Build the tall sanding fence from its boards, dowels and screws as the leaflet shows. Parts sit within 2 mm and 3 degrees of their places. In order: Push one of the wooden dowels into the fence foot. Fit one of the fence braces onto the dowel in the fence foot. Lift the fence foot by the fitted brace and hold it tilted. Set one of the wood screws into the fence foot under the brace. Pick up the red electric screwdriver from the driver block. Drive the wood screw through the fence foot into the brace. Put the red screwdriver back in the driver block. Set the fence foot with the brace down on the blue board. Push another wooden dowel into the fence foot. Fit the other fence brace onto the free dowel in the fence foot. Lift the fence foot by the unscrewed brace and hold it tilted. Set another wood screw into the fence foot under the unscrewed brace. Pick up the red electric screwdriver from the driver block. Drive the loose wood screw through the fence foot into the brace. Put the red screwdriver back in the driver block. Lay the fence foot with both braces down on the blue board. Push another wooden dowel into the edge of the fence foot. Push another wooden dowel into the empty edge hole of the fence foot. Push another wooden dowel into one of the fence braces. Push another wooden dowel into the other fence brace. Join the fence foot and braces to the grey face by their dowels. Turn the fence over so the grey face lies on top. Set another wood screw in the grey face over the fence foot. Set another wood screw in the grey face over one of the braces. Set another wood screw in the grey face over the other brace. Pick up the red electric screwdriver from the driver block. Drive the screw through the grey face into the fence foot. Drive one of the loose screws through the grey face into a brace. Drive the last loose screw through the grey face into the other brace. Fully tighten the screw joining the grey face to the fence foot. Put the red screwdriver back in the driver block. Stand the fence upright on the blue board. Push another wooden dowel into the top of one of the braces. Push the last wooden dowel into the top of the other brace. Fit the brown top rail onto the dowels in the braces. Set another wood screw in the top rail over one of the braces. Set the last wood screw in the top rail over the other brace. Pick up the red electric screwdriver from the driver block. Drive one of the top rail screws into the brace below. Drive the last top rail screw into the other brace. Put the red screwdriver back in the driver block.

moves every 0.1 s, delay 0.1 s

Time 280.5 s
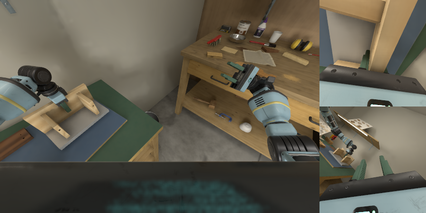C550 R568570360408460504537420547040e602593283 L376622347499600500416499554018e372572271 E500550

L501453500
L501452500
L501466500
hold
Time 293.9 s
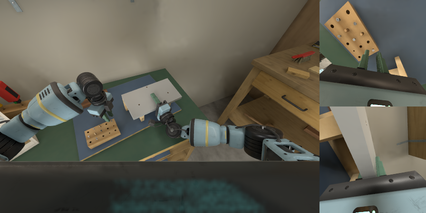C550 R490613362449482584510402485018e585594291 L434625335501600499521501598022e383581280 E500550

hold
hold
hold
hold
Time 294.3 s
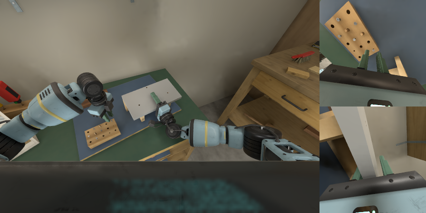C550 R490613362449481584509402483040e584594291 L434626335501600499521501598022e383581280 E500550

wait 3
R500500501
Re500497503
hold
hold
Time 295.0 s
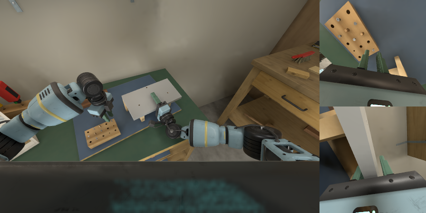C550 R490613362449481584509402483040e584594291 L434625335501600499521501598022e383581280 E500550

hold
L500505500
L500510501
L500512501
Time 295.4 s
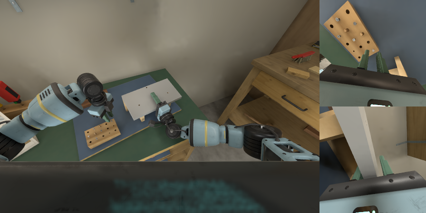C550 R490613362449481584509402483040e584594292 L434627335501600499521501598022e383581280 E500550

L500511501
L501511501
L501510500
L500505500
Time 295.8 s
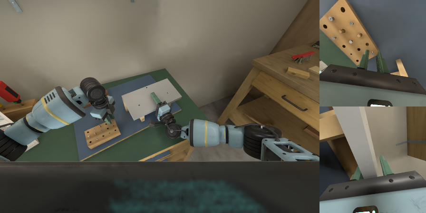C550 R490613362449481584509402483040e584594292 L434632335501600499521501598022e384583279 E500550

L500501500
hold
L500500500500500500497
hold
L500500500500500500497
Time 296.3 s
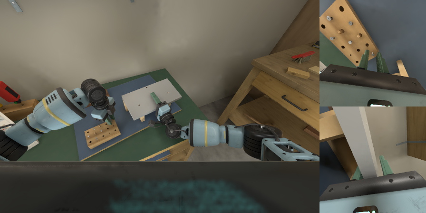C550 R490613362449481584509402483040e584594292 L434633335501600499521501598019e384584279 E500550

hold
L500499500500500500497
hold
L500499501500500500497
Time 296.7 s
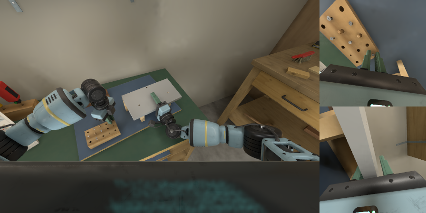C550 R490613362449481584509402483040e584594292 L434633335501600499521501598013e384584279 E500550

hold
L500500500500500500497
hold
hold
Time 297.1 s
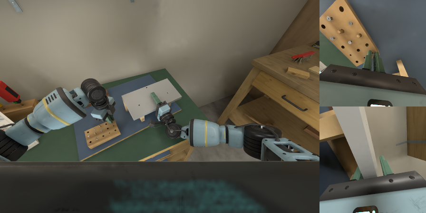C550 R490613362449481584509402483040e584594292 L434633335501600499521501598007e384584279 E500550

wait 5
L500501500
hold
hold
R512505481 L500490500
R524509462 L500478501
R530510454 L501466502501501501500e498485508
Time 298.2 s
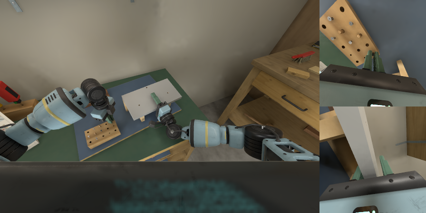C550 R491614359449481584509402483040e587594290 L435631335501600499521501598007e384583279 E500550

R532508458 L504461506501503501500
R540503473 L510463520501510501500e511478523
R548497490 L518470533501517501500e521475532
R553491501 L523472541501520502500e529476534
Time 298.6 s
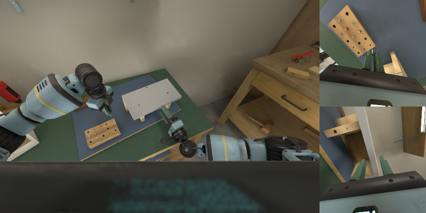C550 R506617342449481584509402484040e602595281 L437616340500600500528500596007e386576286 E500550

R555490503 L525474541502522503500e534478532
R555490503 L527474538502526503500
R554490504e534472482 L530474536503529503500
R553490504e531472482 L535476533503532504500
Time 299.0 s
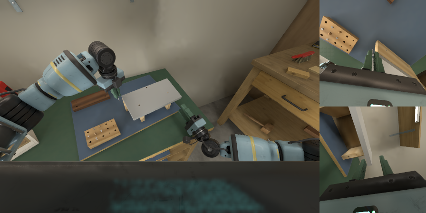C550 R529613343449481584509402484040e619585274 L447605357498600503558499581007e400566299 E500550

R554490505e528473479 L538477531502535505500
R554491504e525474477 L540478527502537505500
R551490504e521476479 L541478522502538506500
R532494502500500499500 L542485511502538507500
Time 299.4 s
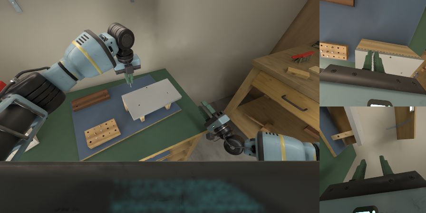C550 R552609345449481584509402484040e632573265 L463595370495600508591501542007e418555308 E500550

R512498501 L541492502502538507500
L534507496501533506500
L524521493500525505500
L513519495500514503500
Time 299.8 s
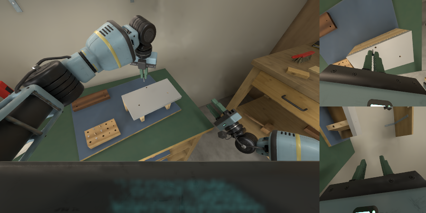C550 R561607345449482584509402484040e635569261 L480592373492599514599510489007e433551311 E500550

L505508498
hold
L499501500500500500500
hold
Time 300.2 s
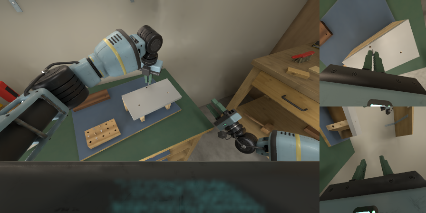C550 R561607345449482584509402484040e635569261 L484597371491598515596512477007e434553311 E500550

hold
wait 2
L495503503500498499500
L491506505499496498500
L493507504
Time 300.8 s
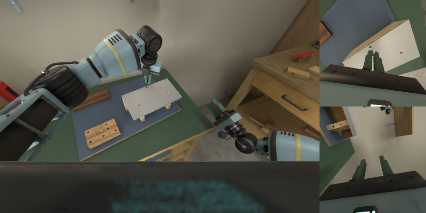C550 R561607345449482584509402484040e635569261 L483597372491599515597512478007e434553311 E500550

L498506502
L500508501
L500510501
L499511502
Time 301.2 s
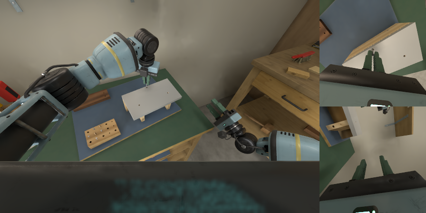C550 R561607345449482584509402484040e635569261 L481601373492599514597510480007e433555310 E500550

L499511502
L500507501
hold
hold
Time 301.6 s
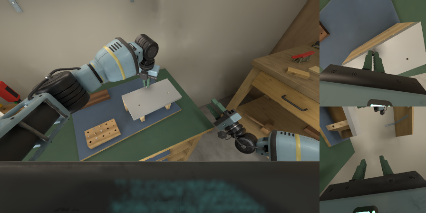C550 R561607345449482584509402484040e635569261 L481605373492599514597511480007e433557310 E500550

hold
L500500500500500500513
hold
hold
hold
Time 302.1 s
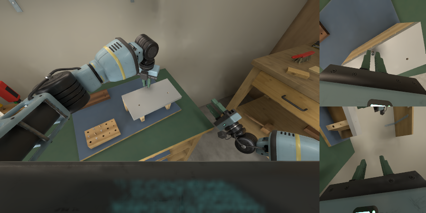C550 R561607345449482584509402484040e635569261 L481605373492599514597511480020e433557310 E500550

L499497498500499500500
L495483492500495499500
L489471484500489498500e477489500
L476478474500480496500e462497496
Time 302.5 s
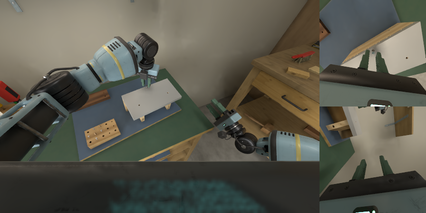C550 R561607345449482584509402484040e635569261 L480602372492599513598510483020e431556310 E500550

L465494466499472494500
L459505464498468494500e447513485
L459511464498468494500e448509481
L461515463498468495500e451511478
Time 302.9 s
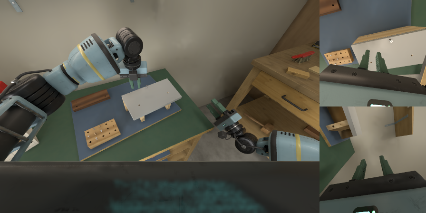C550 R561607345449482584509402484040e635569261 L467596359494599511598504520020e413558306 E500550

L462518463498469495500
L462521464497469496500
L461520466497469496500
L462522466497470496500
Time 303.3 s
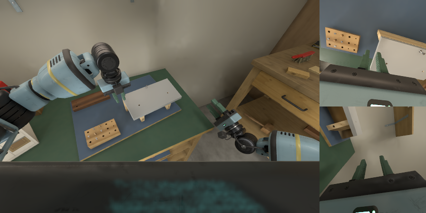C550 R561607345449482584509402484040e635569261 L451603344497600506579499562020e393564296 E500550

L464525467497471497503
L466528468497472498500
L468531471498473498500
L474536476498478498500
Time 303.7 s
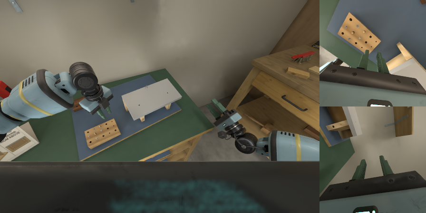C550 R561607345449482584509402484040e635569261 L435614329499600502545499589023e377569280 E500550

L481539482498484499500e485505475
L490527490499491499500
L497510497
hold
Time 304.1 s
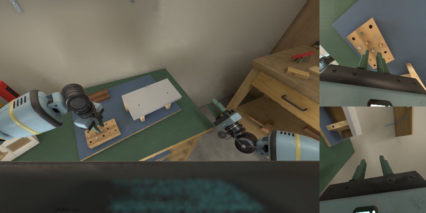C550 R561607345449481584509402484040e635569261 L426628322501600500521500598023e370572270 E500550

hold
L500500500
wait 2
L499504501500501501500
L499509502
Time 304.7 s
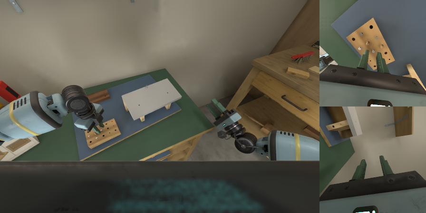C550 R561607345449482584509402484040e635569261 L426629321501600500521500598023e370572269 E500550

L499511501
L499509501
L500505500
hold
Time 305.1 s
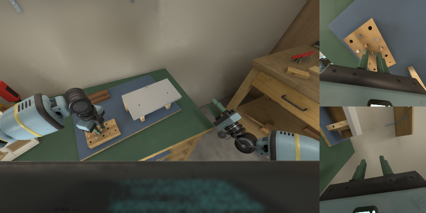C550 R561607345449482584509402484040e635569261 L426632322500600500521500598023e371573269 E500550

hold
L500500500500500500497
hold
L499500500500500500497
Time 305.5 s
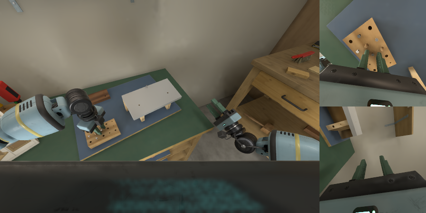C550 R561607345449482584509402484040e635569261 L426633322500600500521500598020e371574270 E500550

hold
L500500500500500500497
hold
L500500500500500500497
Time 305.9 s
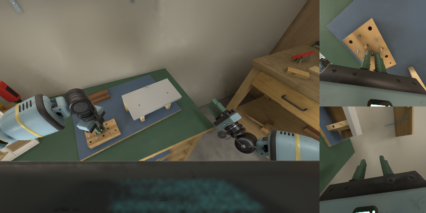C550 R561607345449482584509402484040e635569261 L426633322500600500521500598014e371574269 E500550

hold
L500500500500500500497
hold
L500500500500500500497
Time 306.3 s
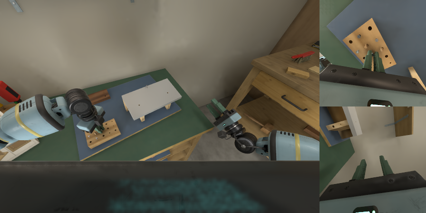C550 R561607345449482584509402484040e635569261 L426633322500600500521500598007e371574269 E500550

hold
hold
hold
hold
L500490500
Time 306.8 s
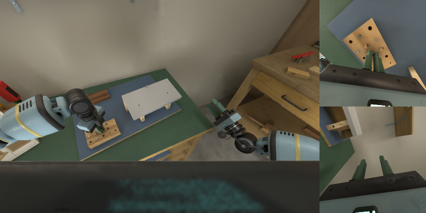C550 R561607345449482584509402484040e635569261 L426633322500600500521500598006e371574269 E500550

L500478500
L501468501500501501500
L503464501500502501500
L514462506501510501500
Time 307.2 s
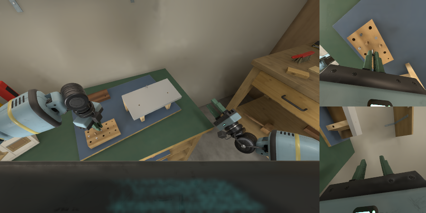C550 R561607345449482584509402484040e635569261 L426625322499600500522500598006e370571270 E500550

L525462511501519502500
L533466514502525502500
L537469515502528503500e525484536
L540474516502530504500e528477537
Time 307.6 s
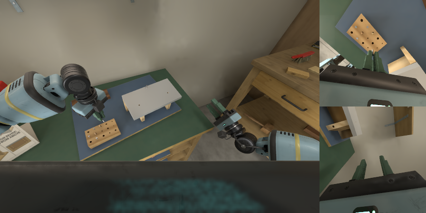C550 R561607345449482584509402484040e635569261 L435609326498600502545499589006e376568280 E500550

L542477518502531504500e531472536
L543480518502532504500e534476532
L544483518502533505500e537477530
L545489519502534506500e540478527
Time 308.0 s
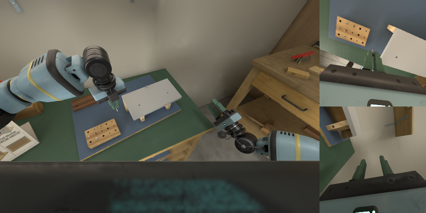C550 R561607345449482584509402484040e635569261 L453598333495600507581500559006e389557295 E500550

L544496519502534506500e541484523
L536511517501528505500
L525524514501521504500
L512520509501512502500
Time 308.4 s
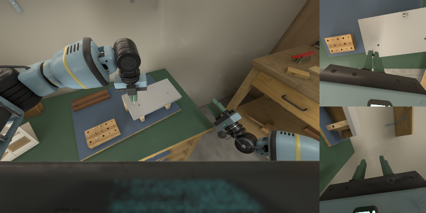C550 R561607345449482584509402484040e635569261 L471597341491599512599507516006e406551305 E500550

L503509503
hold
hold
hold
